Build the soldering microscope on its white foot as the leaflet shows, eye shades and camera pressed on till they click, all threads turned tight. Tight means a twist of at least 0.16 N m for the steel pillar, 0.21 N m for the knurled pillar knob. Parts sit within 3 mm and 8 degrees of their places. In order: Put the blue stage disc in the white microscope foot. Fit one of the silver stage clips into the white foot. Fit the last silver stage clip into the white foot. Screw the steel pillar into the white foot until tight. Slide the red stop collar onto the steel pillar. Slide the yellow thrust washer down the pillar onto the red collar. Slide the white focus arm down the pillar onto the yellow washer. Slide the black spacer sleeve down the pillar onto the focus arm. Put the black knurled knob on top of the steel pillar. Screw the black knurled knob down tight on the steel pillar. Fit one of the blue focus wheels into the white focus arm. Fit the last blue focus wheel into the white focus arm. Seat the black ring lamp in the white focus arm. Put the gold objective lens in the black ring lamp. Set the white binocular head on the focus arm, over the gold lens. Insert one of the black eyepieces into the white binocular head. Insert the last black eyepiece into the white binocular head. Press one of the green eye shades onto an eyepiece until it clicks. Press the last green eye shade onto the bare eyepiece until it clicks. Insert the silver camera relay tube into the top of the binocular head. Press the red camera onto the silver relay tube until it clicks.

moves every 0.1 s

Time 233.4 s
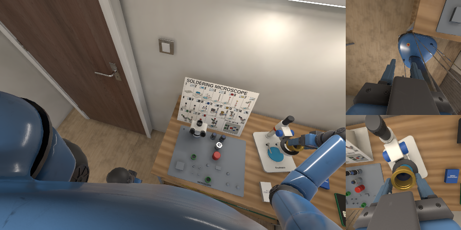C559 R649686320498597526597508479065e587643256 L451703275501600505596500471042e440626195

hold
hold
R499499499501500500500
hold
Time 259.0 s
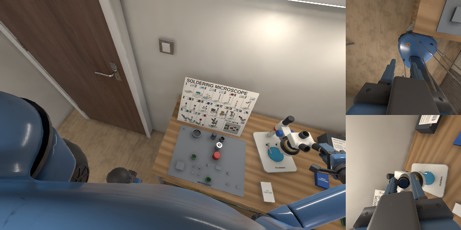C559 R658666308529559575529570434039e569653236 L452703275501600505596500471042e440626195

hold
hold
hold
hold
R500499499
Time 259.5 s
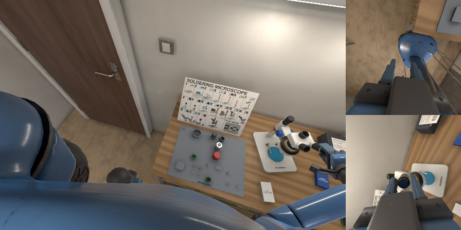C559 R658666308529559575529570434039e569653236 L452703275501600505596500471042e440626196

hold
hold
hold
R487500495
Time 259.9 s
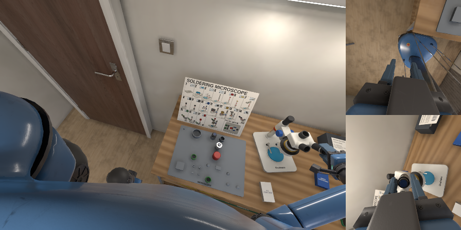C559 R657665307529559575529570434039e569653236 L452703275501600505596500471042e440626195

R473501491
R465502491498499500500
R460504495496498499500
R455507503494496498500
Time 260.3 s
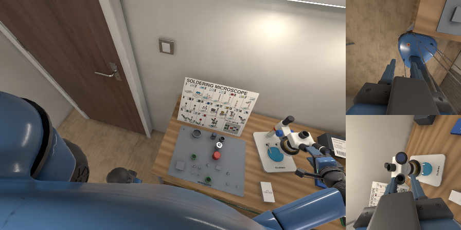C559 R641667304528562573531566432039e556654231 L452703275501600505596500471042e440626196

R453511509491494498500
R453513512489493497500
R454514514489494497503
R454515515490494497500
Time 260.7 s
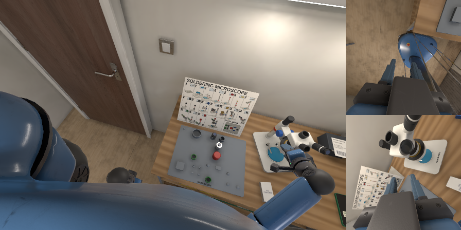C559 R620673309525572565540553425039e546654225 L452703275501600505596500471042e440626195

R455517517490493497500
R458519519490493498500
R460521521490494498500
R462524523490494497500
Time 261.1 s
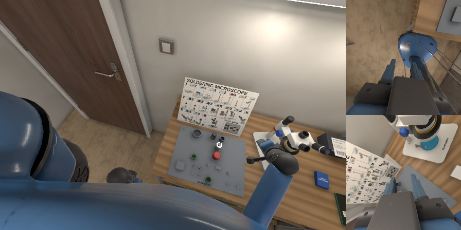C559 R601682318523580555550538422042e546654220 L452703276501600505596500471042e440626196

R465525525490494497500
R466525526490494498500
R466525527491494498500
R467526527491494498500
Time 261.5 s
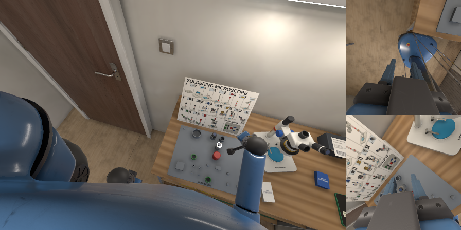C559 R585694330523587544558524422042e551654226 L452703275501600505596500471042e440626195

R467526526490494498500
R467526526490494498500
R467525526491494498503
R467525526491494498500
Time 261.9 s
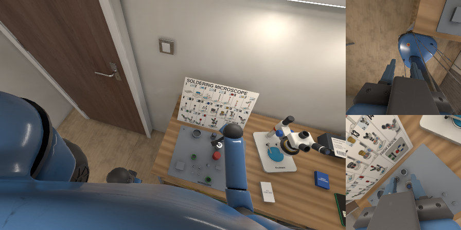C559 R570706341523592533566510425042e553654240 L452703275501600505596500471042e440626195

R468525526491495498500
R474525521492496498500
R482524514495496499500
R491514507498498500500
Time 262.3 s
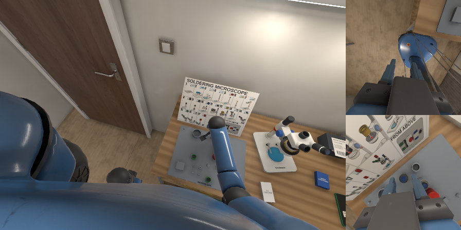C559 R560717349524594524570500429045e551651255 L452703275501600505596500471042e440626195

hold
hold
hold
R501512500
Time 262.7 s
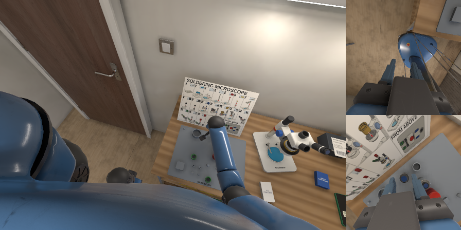C559 R560717350524594524570501429045e551651257 L452703276501600505596500471042e440626196

R502523500
R501524500
R500519501
R500511500
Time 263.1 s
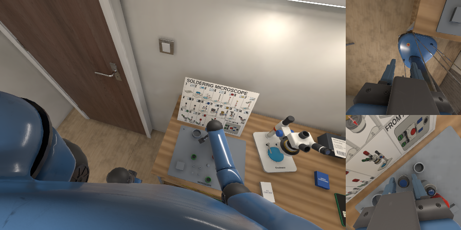C559 R560727350524594524570500429045e551650259 L452703275501600505596500471042e440626195

R500503499
hold
R500500499500500500475
R500500500
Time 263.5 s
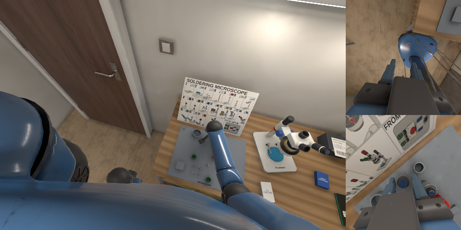C559 R561728350524594524570500429045e551650259 L452703275501600505596500471042e440626196

hold
hold
hold
hold
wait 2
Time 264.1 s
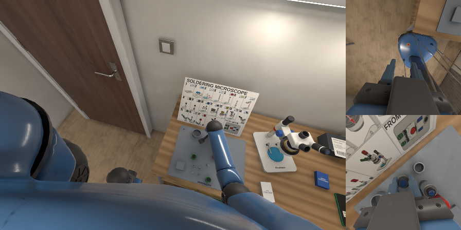C559 R561727350524594524570500429029e551650259 L452703275501600505596500471042e440626195

R500486500
R501471499
R507464495501500500500
R515463491504500500500
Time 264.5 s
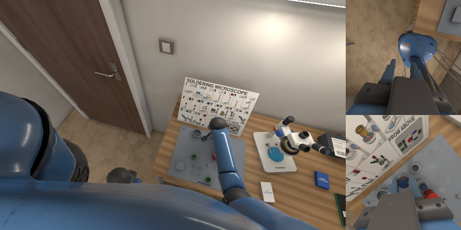C559 R563715348524594526570502429029e551651255 L452703275501600505596500471042e440626195

R524465485507499500500
R532467481508499500500
R536468479509500500500
R536469479510500499500
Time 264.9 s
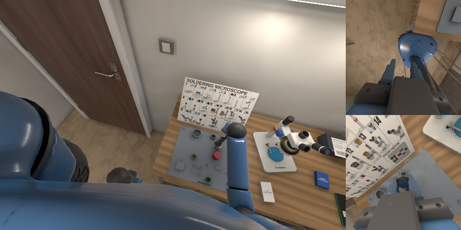C559 R577700340523590538571512431029e553654241 L452703275501600505596500471042e440626196

R535469479510500499500
R535468479509500500500
R535468480509500500500
R535468480510500499500
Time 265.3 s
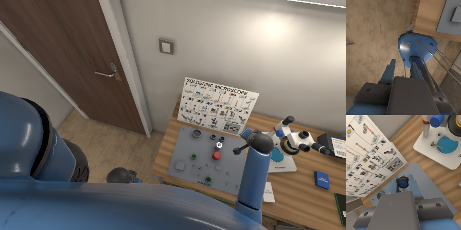C559 R592686331522583551571522434029e552655229 L452703275501600505596500471042e440626195

R534468479510500499500
R534468478509500500500
R535468479509500500500
R535468479510500500500
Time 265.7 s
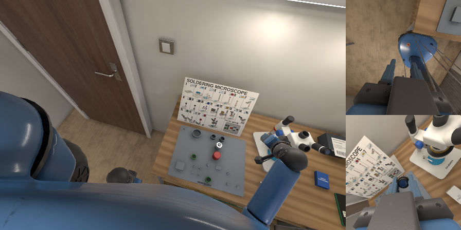C559 R608671321522574563572532438029e549654225 L452703275501600505596500471042e440626196

R534468479510500499500
R535469479509500499500
R537475478510499500500
R539483476511499500500
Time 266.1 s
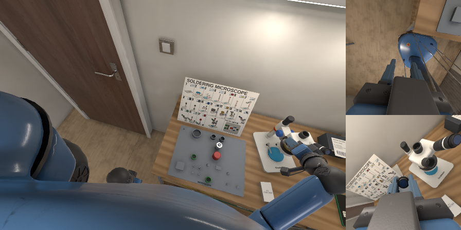C559 R624659311521563575573541445029e550655228 L452703275501600505596500471042e440626195

R542491474511500500500
R541499475511500500500
R535505483510500500500
R527509491507500500500
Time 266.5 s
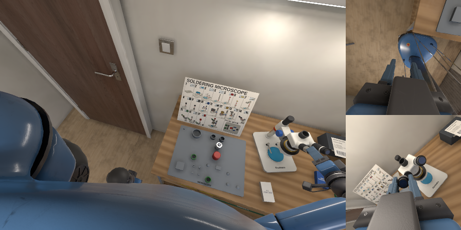C559 R641659302520551584573550453029e556654231 L452703275501600505596500471042e440626196

R515506497504500500500
R504501499501501500500
R499500500
hold
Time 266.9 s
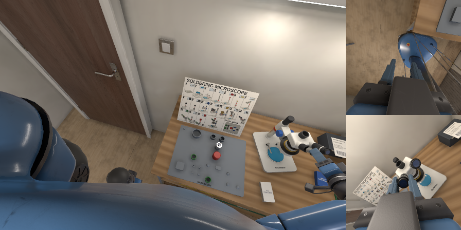C559 R643660302520549585572551453029e558654231 L452703275501600505596500471042e440626195

hold
hold
R500500500
R499501501
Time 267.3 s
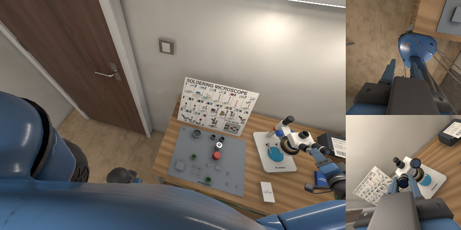C559 R643661302520549585572551453029e557654231 L452703275501600505596500471042e440626196

R498502502500499499500
R499503503
R500503504
R500503504
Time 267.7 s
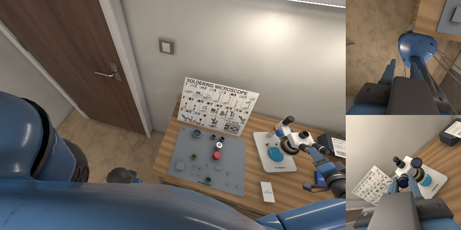C559 R643662303520549585573550454029e558654231 L452703275501600505596500471042e440626196

R500503503
R499503503
R499503504
R500503504
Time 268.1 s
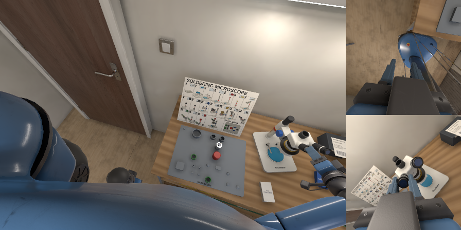C559 R643664305520549585573550454029e557654231 L452703275501600505596500471042e440626195

R500503503
R500503503
R500503503
R500503503
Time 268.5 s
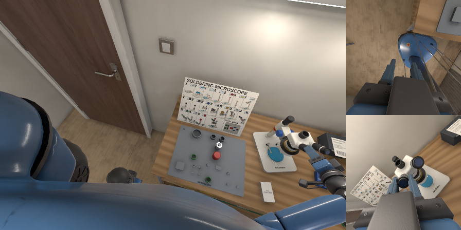C559 R643665307520549585573550454029e557654231 L452703275501600505596500471042e440626195

R499502503
hold
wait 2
R500501501500500501510
hold
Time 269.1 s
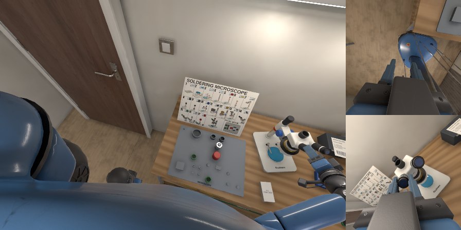C559 R643665307520549585573550454029e557654232 L452703275501600505596500471042e440626196

hold
R500501501500500500500
hold
hold
hold
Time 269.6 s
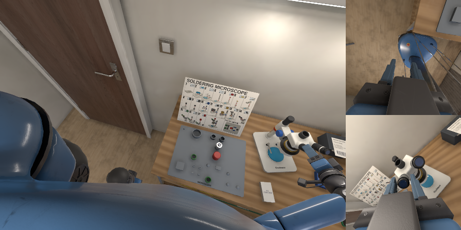C559 R643666307520549585573550454039e557654231 L452703275501600505596500471042e440626195

hold
R491504491
R481509485
R472512493497498499500
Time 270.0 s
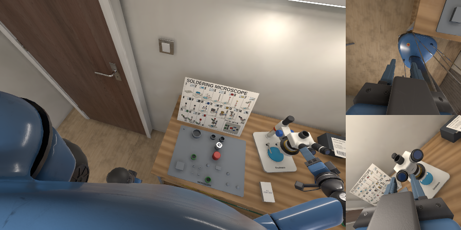C559 R638668304520549585573550454039e552655229 L451703275501600505596500471042e440626195

R467514506493496498503
R463515518489494497500
R462515526488493497500
R461515527488492497500
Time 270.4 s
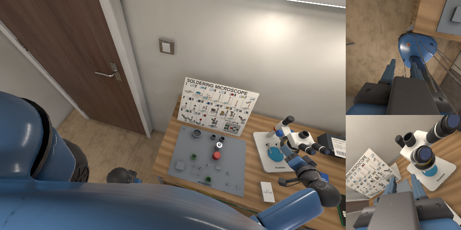C559 R623674310516560578579540453042e546654226 L452703275501600505596500471042e440626196

R459517524488492497500
R458518519489493497500
R457519515490494497500
R455521510490494497500
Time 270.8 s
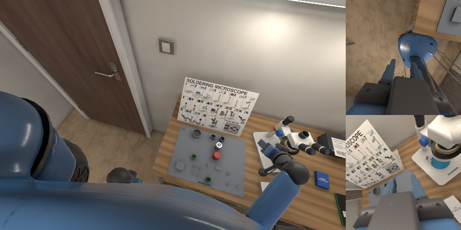C559 R604682319512572568585528456042e544654221 L452703275501600505596500471042e440626195

R455522506491495498500
R456523503492495498500
R456524500493495498503
R456524499493496499500
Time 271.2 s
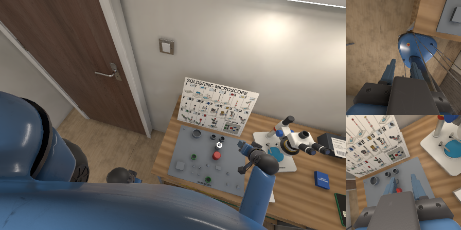C559 R584693321510580559589519459042e545653213 L452703275501600505596500471042e440626195

R456524499493496499500
R455524498493495498500
R455524498493495498500
R456524498493496499500
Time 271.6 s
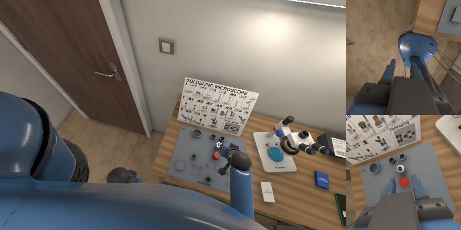C559 R564704320510586550592511464045e551653211 L452703275501600505596500471042e440626196

R456524499493496499500
R456524499493495499500
R456524498493495499500
R456524498493496499500
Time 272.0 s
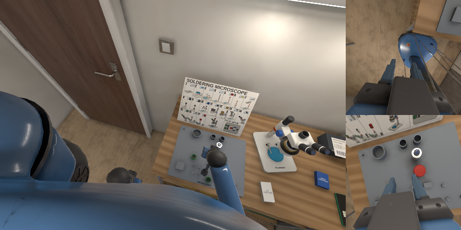C559 R544715319509590542595505469045e555654217 L452703275501600505596500471042e440626196

R457524499493496499500
R465523499494497499500
R475522499495498500500
R488514500
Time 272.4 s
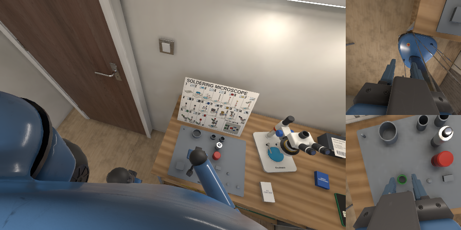C559 R529726318510594534596500473045e554654226 L452703275501600505596500471042e440626195

R497504500499499501500
hold
hold
R500508499
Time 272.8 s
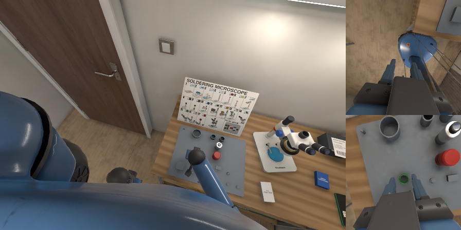C559 R528727318509594533596500473045e553655227 L452703275501600505596500471042e440626196

R500515500
R500516500
R500513500
R500507500
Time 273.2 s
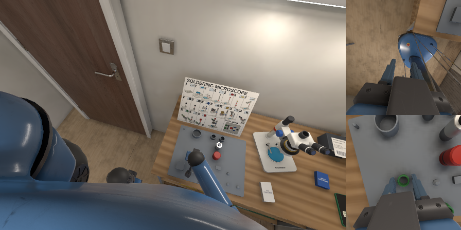C559 R528733318509594533596500473045e553655228 L452703275501600505596500471042e440626195

hold
hold
R500500499500500499477
hold
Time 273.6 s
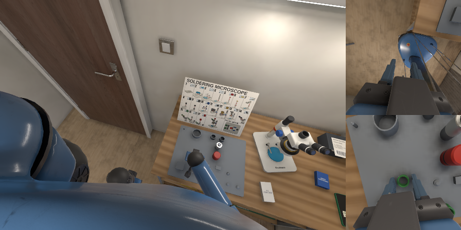C559 R528734318510594533596500473045e553655229 L452703275501600505596500471042e440626196

hold
hold
hold
R500499500
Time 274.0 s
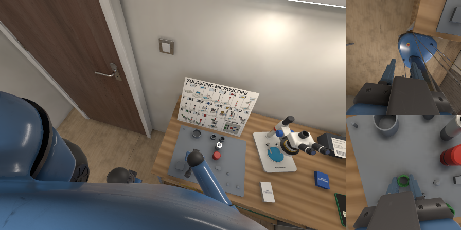C559 R528734318510594533596499473031e553655229 L452703275501600505596500471042e440626195

hold
hold
hold
R501486500
R505472499
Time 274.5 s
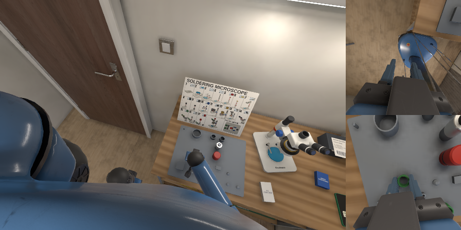C559 R528731318509594533596500473031e553655228 L452703275501600505596500471042e440626195

R517467497502500501500
R529467494504501501500
R536468492504502500500
R540470492505502500500
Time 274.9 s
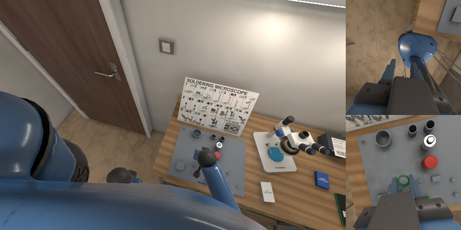C559 R539716316508593537596502472031e556654218 L452703275501600505596500471042e440626196

R541470492505501500500
R541470492505501500500
R540470492505502500500
R540470492505502500500
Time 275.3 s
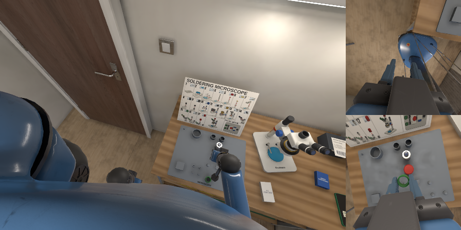C559 R557703312508589544596506471031e553652207 L452703275501600505596500471042e440626196

R540470492504502500500
R540470492504502500500
R541470492505501500500
R541470493505501500500
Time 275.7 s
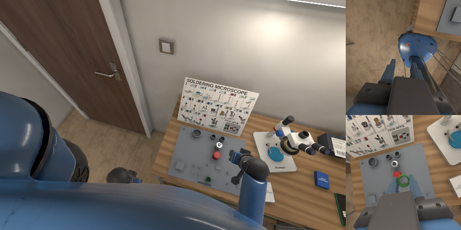C559 R575689309508586550595509470031e544651205 L452703275501600505596500471042e440626196

R540470493504502500500
R540470492504502500500
R540471492505502500500
R541471493505502500500
